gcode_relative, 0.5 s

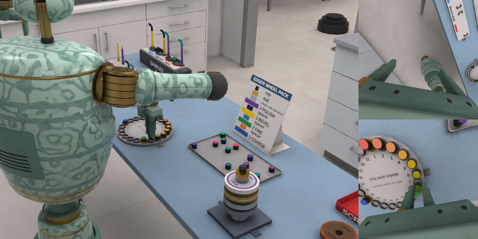R 368 -154 53, -1 0 -100, -54 -84 0, 19. L 394 483 336, 0 0 -100, 23 -97 0, 110. Base. Camera -941 -879 911, 80 37 -47, 42 -91 0

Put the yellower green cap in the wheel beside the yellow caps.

T1 G91 G1 X0.1 Y0.5 Z-18.0 A0.0 B0.0 C0.0 S0.0
